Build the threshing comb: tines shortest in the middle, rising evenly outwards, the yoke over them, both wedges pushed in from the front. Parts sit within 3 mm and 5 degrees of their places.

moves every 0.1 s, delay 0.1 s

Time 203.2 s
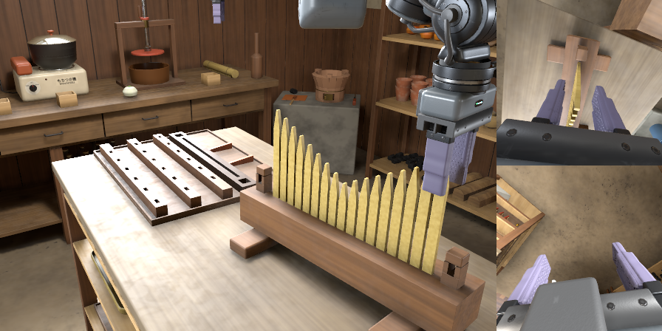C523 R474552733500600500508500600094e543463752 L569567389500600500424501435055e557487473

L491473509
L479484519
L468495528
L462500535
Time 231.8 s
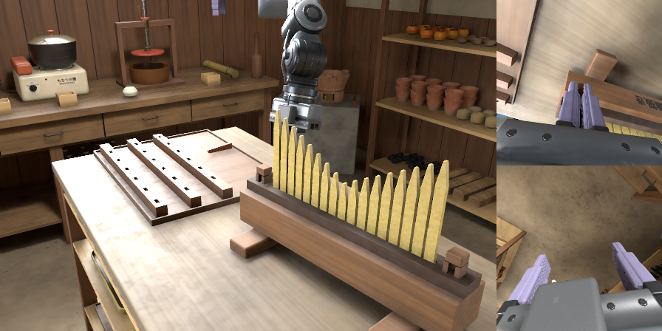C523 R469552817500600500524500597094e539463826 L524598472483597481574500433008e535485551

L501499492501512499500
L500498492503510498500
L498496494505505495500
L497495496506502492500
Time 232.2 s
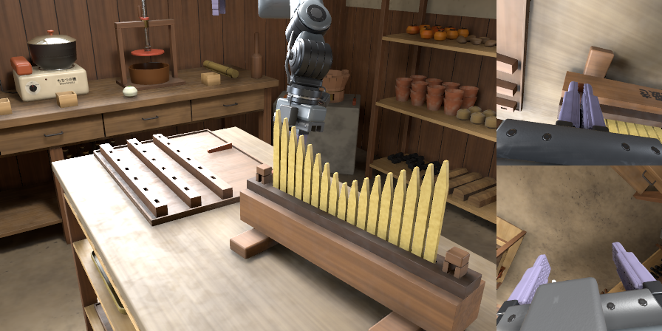C523 R469552817500600500524500597094e539463826 L525597470485598488565501424008e531489549

L496498496502500496500
L496502497497500503500
L497505498494500507500
L497505498494499508500
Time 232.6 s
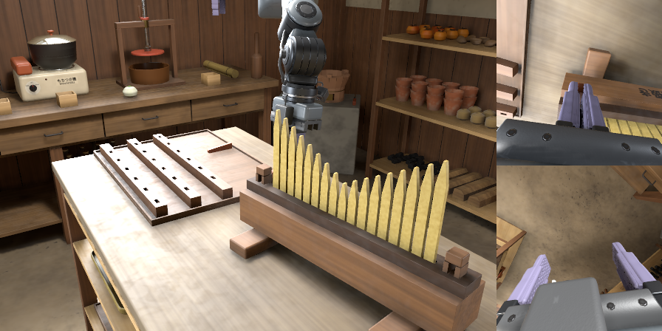C523 R469552817500600500524500597094e539463826 L524597469486598489564500423008e531490549

L497504498496499505500
L497502498498500502500
hold
hold
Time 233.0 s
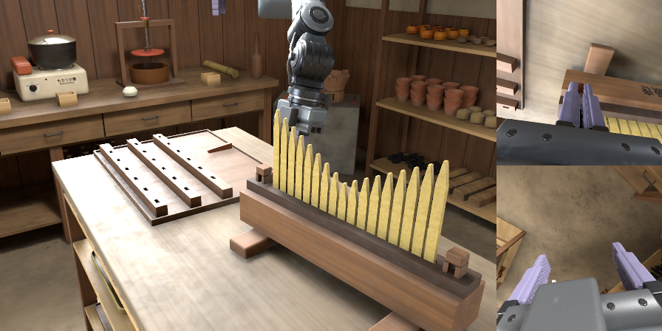C523 R469552817500600500524500597094e540463826 L524598469480597484564500424008e535490550

hold
hold
hold
L498499498502500497500
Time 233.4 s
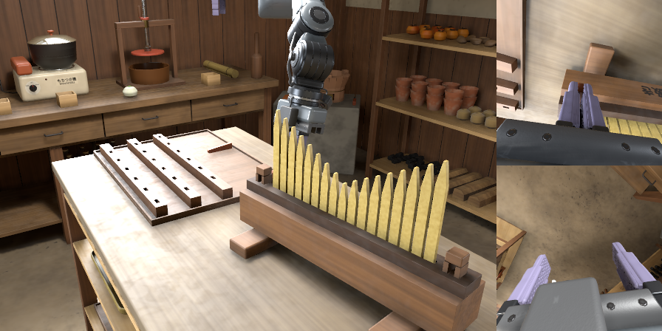C523 R469552817500600500524500597094e539463826 L524598469480597484564500424008e535490550

L497497498505500494500
L497496498505500493500
L497497498504500495500
L498500498500500500500
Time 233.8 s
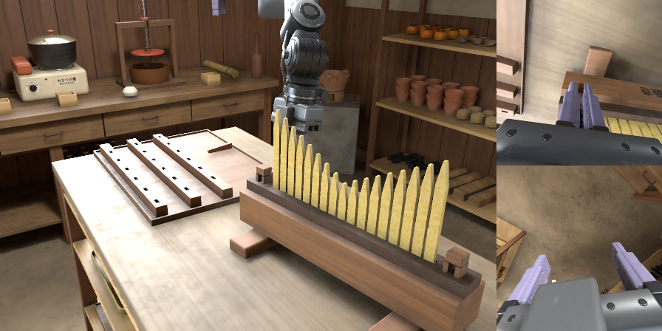C523 R469552817500600500524500597094e539463826 L524596469489599491564500423008e528491549

L498503498496500505500
L498505498494499507500
L498504498494499506500
L498503498496500504500
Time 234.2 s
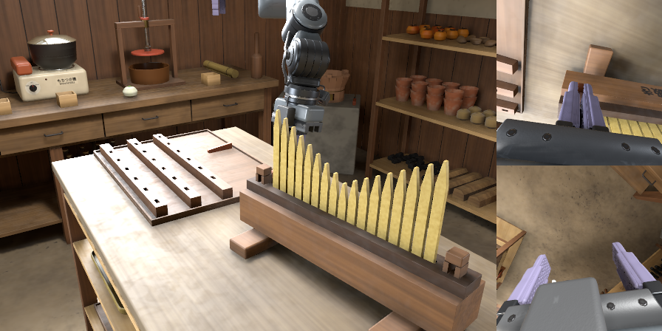C523 R469552817500600500524500597094e540463826 L524597469482597486564500424008e534490550

hold
hold
L499500499
L499500500500499500516
L500500500
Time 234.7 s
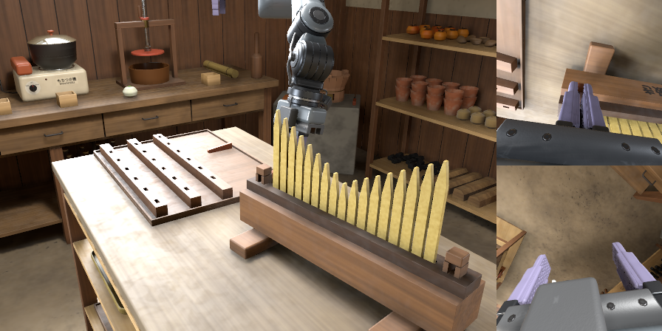C523 R469552817500600500524500597094e540463826 L524598469480597484564500423008e535490550

hold
hold
hold
hold
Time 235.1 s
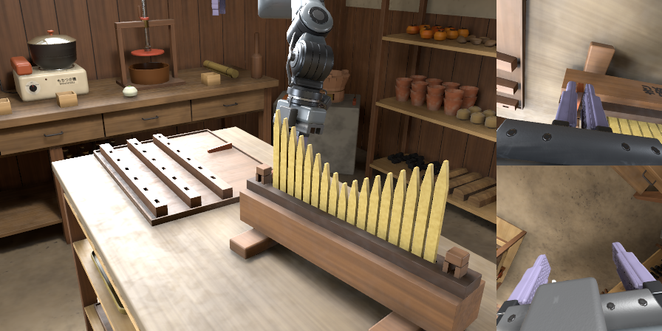C523 R468552817500600500524500597094e540463826 L524598469480597484565500424023e535490550

L500500500500499500540
L499495499501492500540
L498491498501485500540
L497490498501482500540
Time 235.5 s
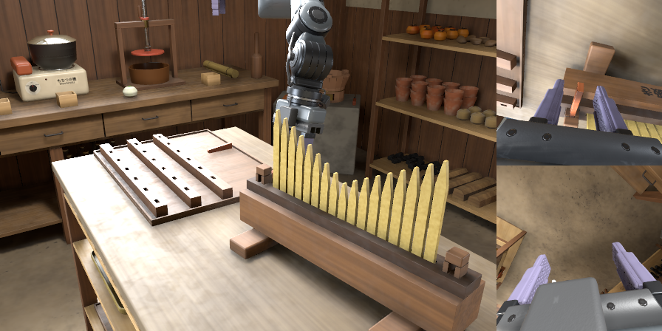C523 R468552817500600500524500597094e540463826 L523596468482597483571501430059e535488550

L497491498501482501530
L497492498501482501500
L497493498501482501500
L497494498501482501500
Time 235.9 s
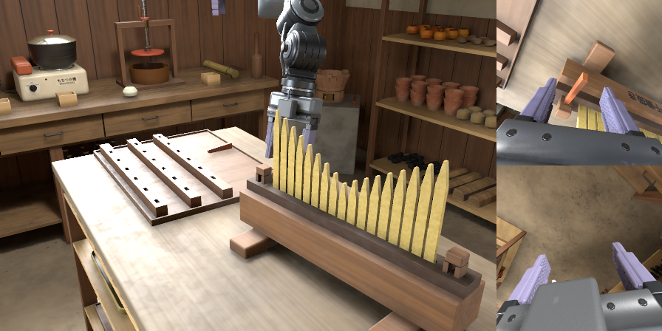C523 R468552817500600500524500597094e540463826 L522592468486597479588503452079e535485551

L497495498501482501500
L497495499501482501500
L497495498501482501500
L497496498501482501500
